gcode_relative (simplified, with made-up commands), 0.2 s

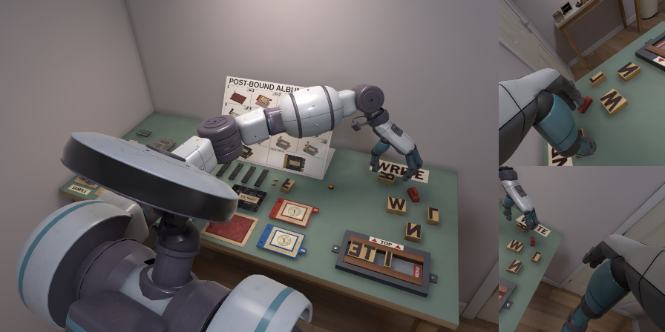R 605 -558 300, 0 0 -100, 100 0 0, 119, tips 21 -14 152, 30 130 154, 6 130 155. L 850 -251 85, -1 -1 -100, -4 100 -1, 71, tips 21 -12 153, 30 -103 154, 6 -103 154. Camera -74 -317 817, 65 42 -64, 50 -86 -6

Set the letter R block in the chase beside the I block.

T1 G91 G1 X0.0 Y-0.1 Z0.0
T2 G91 G1 X26.7 Y6.4 Z-15.2 A0.0 B0.0 C0.0 S70.9
